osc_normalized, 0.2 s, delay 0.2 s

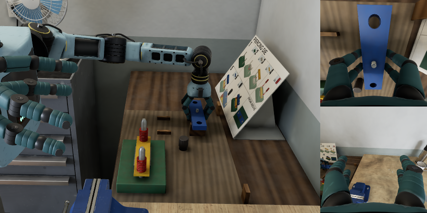R 304 -345 500, 94 16 -29, 16 -99 -4, 112, tips 19 -66 131, 19 66 131, -19 66 131, -19 -66 131. L 579 378 71, 1 1 -100, 100 1 1, 43, tips 19 30 131, 19 -29 131, -19 -30 131, -19 30 131. Base. Camera 418 -717 704, 2 87 -48, 100 0 3

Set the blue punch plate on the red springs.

[0.002, 0.006, 0.001, 0.000, 0.000, 0.000, -1.00, 0.000, 0.000, 0.000, 0.000, 0.000, 0.000, 0.000, 0.000, 0.000, 0.000, 0.000, 0.000, -0.007, 0.001, 0.155, 0.000, 0.000, 0.000, 0.53, 0.000, 0.000, 0.000, 0.000, 0.000, 0.000, 0.000, 0.002, -0.007, 0.000, 0.000, 0.000, 0.000, 0.000, 0.000]
